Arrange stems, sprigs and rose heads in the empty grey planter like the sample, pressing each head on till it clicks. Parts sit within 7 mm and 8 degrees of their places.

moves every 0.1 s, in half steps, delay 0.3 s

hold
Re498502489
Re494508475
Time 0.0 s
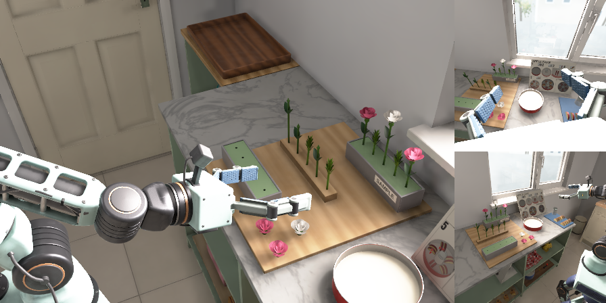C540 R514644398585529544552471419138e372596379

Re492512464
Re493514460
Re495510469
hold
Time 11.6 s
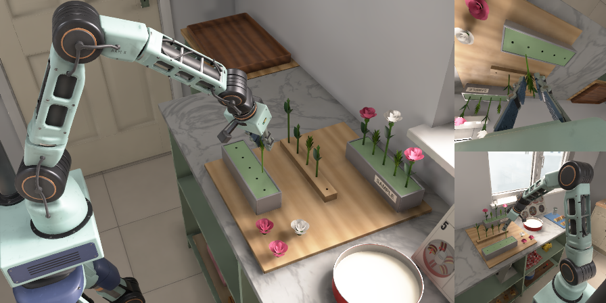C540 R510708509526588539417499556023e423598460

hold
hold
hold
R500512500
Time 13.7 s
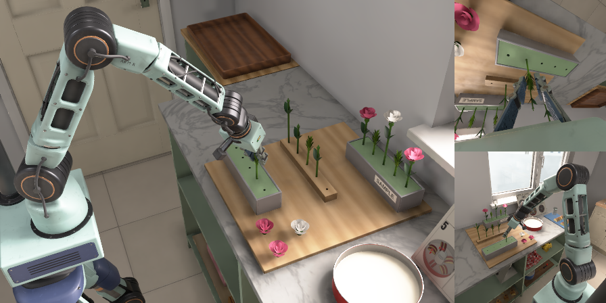C540 R508723509526588541417498556023e429601458

hold
hold
hold
hold
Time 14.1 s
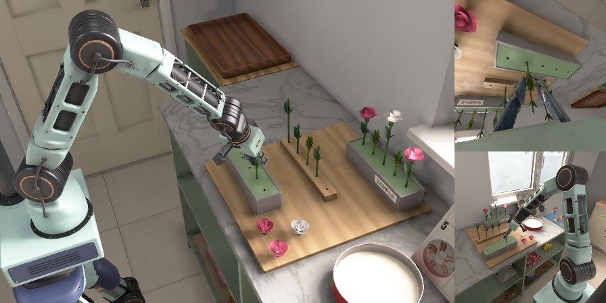C540 R508725509526587541417499556024e431602457

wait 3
R500474500e478488510
R504446503500502500494
R522436512498510502500
R546446518495520503500
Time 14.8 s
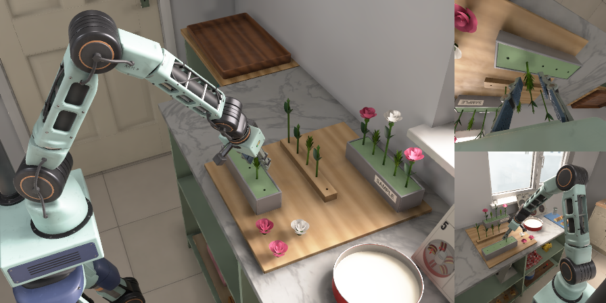C540 R508725509526587541417499556042e431602457

R567466522495530505500
R577482522495534505500
R584494517495536505500
R585498513495538505500
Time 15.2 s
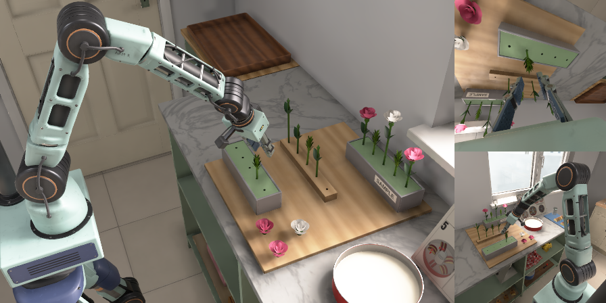C540 R513713511528588538421499562037e426599463

R585500511495536505500
R585500511493536503500
R578502510493532503500
R563500509496526501500
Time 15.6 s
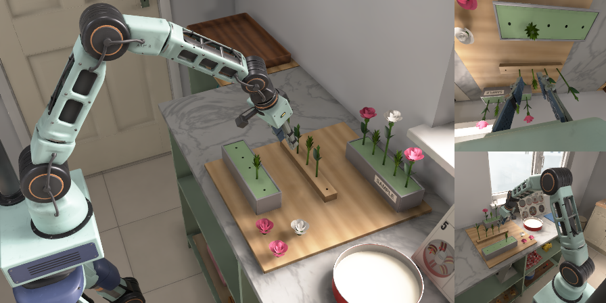C540 R531711515532591526441498580037e433606475

R540498503498516500500
R514500502500506500500
R502500500
hold
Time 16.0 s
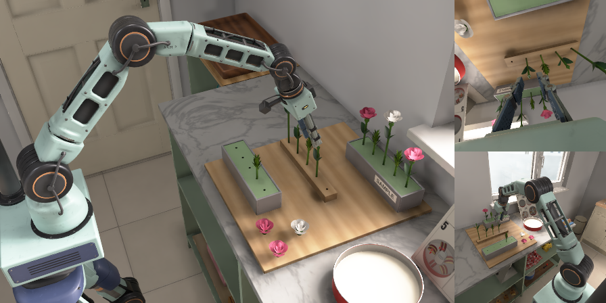C540 R547711517534593514461500592037e443618486

hold
hold
hold
R508514499500500500488
R514530500
